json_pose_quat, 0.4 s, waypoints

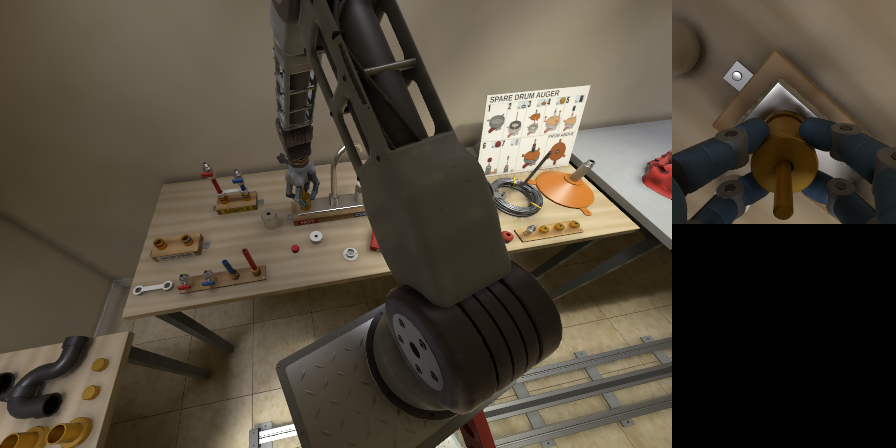R 754 -15 94, 0 0 -100, 44 -90 0, 17, tips 19 -16 146, 18 17 146, -18 17 146, -18 -16 146. Base. Head -28 54. Camera 199 156 721, 53 -27 -81, -46 -89 0
{"arm": {"position": [0.754, -0.015, 0.094], "rotation": [0.000, -0.975, -0.223, 0.001], "gripper": 0.017, "thumb": [0.019, -0.016, 0.146], "index": [0.018, 0.017, 0.146], "middle": [-0.018, 0.017, 0.146], "ring": [-0.018, -0.016, 0.146]}, "base": [0.000, 0.000, 0.000], "head": [-0.481, 0.936]}

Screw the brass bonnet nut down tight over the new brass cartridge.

{"arm": {"position": [0.755, -0.016, 0.095], "rotation": [-0.003, -0.969, 0.248, 0.003], "gripper": 0.003, "thumb": [0.018, 0.001, 0.138], "index": [0.018, -0.007, 0.134], "middle": [-0.018, -0.007, 0.134], "ring": [-0.018, 0.010, 0.134]}, "head": [-0.483, 0.936]}
